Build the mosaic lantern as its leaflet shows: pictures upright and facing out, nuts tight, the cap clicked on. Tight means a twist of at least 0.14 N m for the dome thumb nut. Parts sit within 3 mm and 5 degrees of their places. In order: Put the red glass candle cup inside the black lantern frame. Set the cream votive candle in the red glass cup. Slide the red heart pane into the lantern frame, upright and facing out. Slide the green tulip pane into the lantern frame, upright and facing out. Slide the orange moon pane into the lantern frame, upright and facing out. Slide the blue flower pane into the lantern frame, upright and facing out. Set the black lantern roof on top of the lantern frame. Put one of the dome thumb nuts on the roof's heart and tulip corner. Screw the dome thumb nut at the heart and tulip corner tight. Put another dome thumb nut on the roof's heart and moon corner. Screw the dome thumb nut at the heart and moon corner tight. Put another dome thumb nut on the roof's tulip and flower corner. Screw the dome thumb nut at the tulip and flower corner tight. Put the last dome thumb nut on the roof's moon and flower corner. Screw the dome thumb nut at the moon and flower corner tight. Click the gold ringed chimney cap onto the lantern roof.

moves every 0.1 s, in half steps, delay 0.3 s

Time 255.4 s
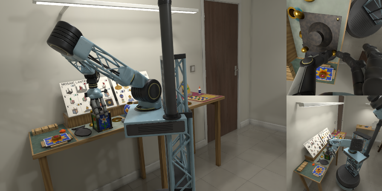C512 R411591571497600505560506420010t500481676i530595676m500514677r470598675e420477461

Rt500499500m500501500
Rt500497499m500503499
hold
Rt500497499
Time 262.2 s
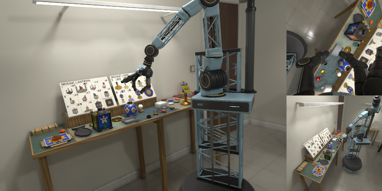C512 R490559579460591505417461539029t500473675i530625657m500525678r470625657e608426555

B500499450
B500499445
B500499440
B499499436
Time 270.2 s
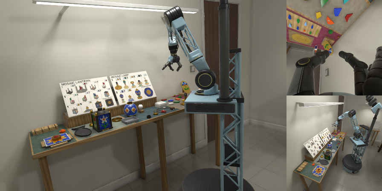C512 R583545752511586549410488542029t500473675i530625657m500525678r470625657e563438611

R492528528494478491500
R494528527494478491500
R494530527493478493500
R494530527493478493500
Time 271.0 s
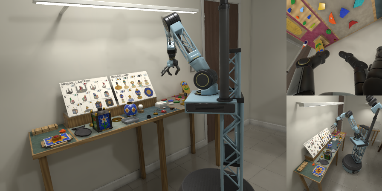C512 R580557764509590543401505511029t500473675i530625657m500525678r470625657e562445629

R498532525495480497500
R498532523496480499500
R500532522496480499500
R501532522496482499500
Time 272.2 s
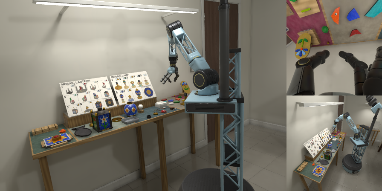C512 R579578778499594534405510469029t500473675i530625657m500525678r470625657e571455653

R502520514498486502500
R504518514498488502500
R504516514498488502500e530508522
R502516512500488502500
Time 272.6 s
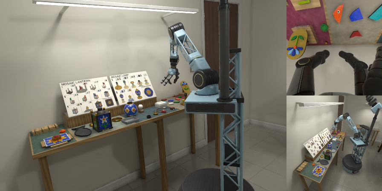C512 R580583782494595531409508458029t500473675i530625657m500525678r470625657e575458659

R504516512500490502500
R504514510501490504500
R504512510501490504500
R506508511500492502500
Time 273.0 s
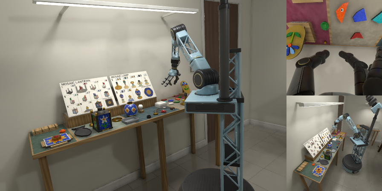C512 R580586785490595530413507450029t500473675i530625657m500525678r470625657e581460664

R502508510500492502500
R501510508500492502500
R503508508500494502500
R503506506500494502500
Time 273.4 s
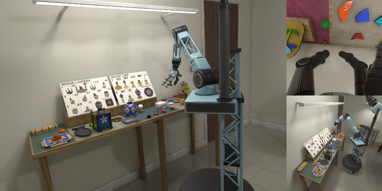C512 R581589787486595529417505445029t500473675i530625657m500525678r470625657e585462667

R503504506500494502500
R503504506500496502500
R501504504500498502500
R500504502500498502500
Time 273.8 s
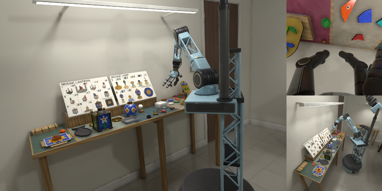C512 R581591788484594528420504441029t500473675i530625657m500525678r470625657e588464670

R502500502500498502500
R502500502
R500500500500498500500
R498500500
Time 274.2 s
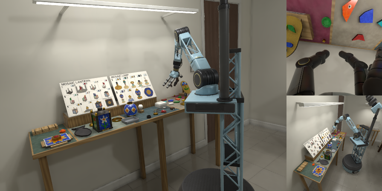C512 R582592789482594528421503439029t500473675i530625657m500525678r470625657e589465671

hold
hold
hold
R502514510
R502530524
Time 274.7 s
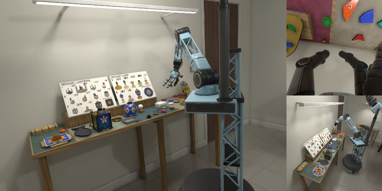C512 R582592790481594528421503438029t500473675i530625657m500525678r470625657e590465672

R505550542
R508562549
R512568551
R512568549
R510556539
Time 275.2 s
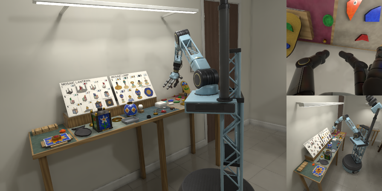C512 R582598795481594528422503438029t500473675i530625657m500525678r470625657e590471677

R510544527
R509530517
R506524513
R503514508
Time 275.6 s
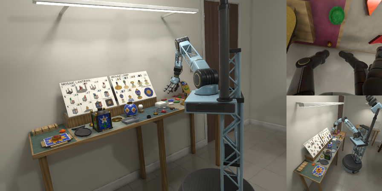C512 R584612805481594527422502438029t500473675i530625657m500525678r470625657e592485687

R502504502
hold
hold
R503514506
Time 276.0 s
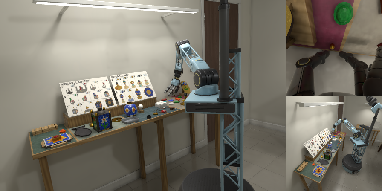C512 R586617808481594527422502438029t500473675i530625657m500525678r470625657e594490691

R508526511500500502500
R506534509
R503530504
R498516500
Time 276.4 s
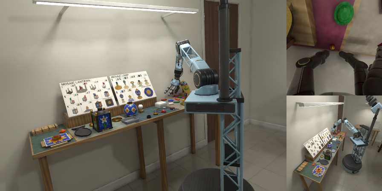C512 R586618808481594528421503438029t500473675i530625657m500525678r470625657e594490691

hold
hold
R500500498m500498500
Rt500504501m500495500
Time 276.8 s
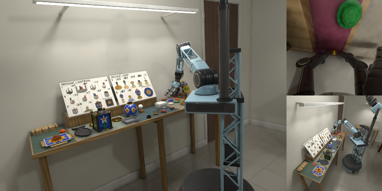C512 R587624809480594528421502438029t500473675i530625657m500525678r470625657e596494693

Rm500495500
Rm500495500
R500500500t500505500m500495500
Rt500506500m500495500
Rt500506500m500495500
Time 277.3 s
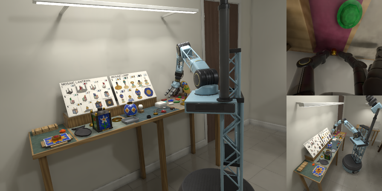C512 R587624809480594528421502438023t500475676i530625657m500521678r470625657e596494693

Rt500501500m500495500
Rt500503499i500499501m500495498r500499501
Rt500504498i500493506m500493497r500495504
Rr500492506
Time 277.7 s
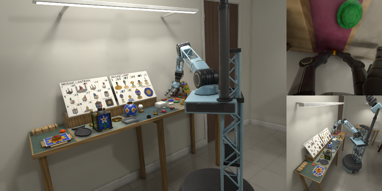C512 R587624809480594528421502438014t500480677i530625657m500517679r470625657e596494693

Rt500507498i500492506m500492497r500492507
Ri500492506r500492506
Rt500506498i500492506r500492506
Ri500492505r500495503
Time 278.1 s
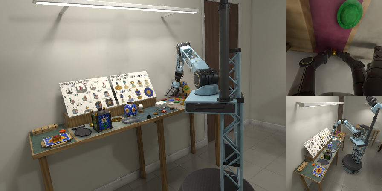C512 R587624809480594528421502438013t500480676i530619662m500516678r470619662e596494693

R500498498i500492505
R499486494i500493504
R496474490i500494503r500506496
R494466487
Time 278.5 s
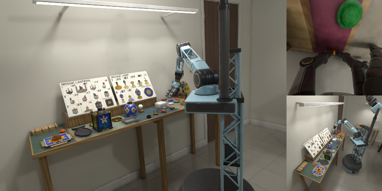C512 R587624809480594528421502438012t500480676i530610668m500516678r470607671e596494693

R493466483
R492464475498500500500
R491456467e489456471
R485446446500498500500e487438457
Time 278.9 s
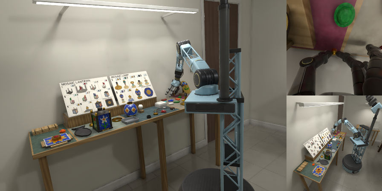C512 R586619807480594528421502438012t500481676i530603672m500516678r470610669e595490691

R480438426500494500500e491422443
R475438407498492500500
R471444395498490498500
R470452389498488498500
